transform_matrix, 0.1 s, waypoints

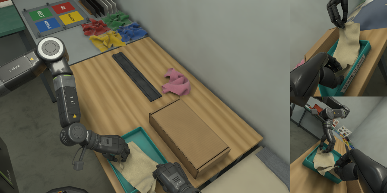R 474 -256 98, 1 41 -91, 3 91 41, 0, tips 17 46 122, 23 56 126, 4 50 124, -13 48 122, -27 49 109. L 405 -89 24, 15 -8 -99, -87 47 -17, 16, tips 15 -31 124, 21 -62 125, 3 -62 125, -13 -63 122, -28 -65 109. Base. Camera 282 -465 841, 36 55 -76, 84 -54 0
right matrix: -0.999 0.034 0.012 0.474 0.036 0.913 0.407 -0.256 0.003 0.407 -0.914 0.098; gripper: 0.000; thumb: 0.017 0.046 0.122; index: 0.023 0.056 0.126; middle: 0.004 0.050 0.124; ring: -0.013 0.048 0.122; little: -0.027 0.049 0.109
left matrix: -0.475 -0.868 0.145 0.405 -0.880 0.467 -0.084 -0.089 0.005 -0.168 -0.986 0.024; gripper: 0.016; thumb: 0.015 -0.031 0.124; index: 0.021 -0.062 0.125; middle: 0.003 -0.062 0.125; ring: -0.013 -0.063 0.122; little: -0.028 -0.065 0.109
base: 0.000 0.000 0.000

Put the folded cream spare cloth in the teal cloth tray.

right matrix: -0.999 0.047 0.018 0.474 0.051 0.914 0.403 -0.256 0.003 0.404 -0.915 0.098; thumb: 0.019 0.071 0.109; index: 0.019 0.035 0.117; middle: 0.005 0.045 0.121; ring: -0.013 0.049 0.122; little: -0.028 0.050 0.109
left matrix: -0.475 -0.868 0.145 0.405 -0.880 0.467 -0.084 -0.089 0.005 -0.168 -0.986 0.028; gripper: 0.017; thumb: 0.015 -0.030 0.124; index: 0.021 -0.063 0.125; middle: 0.004 -0.062 0.125; ring: -0.013 -0.064 0.122; little: -0.028 -0.066 0.109
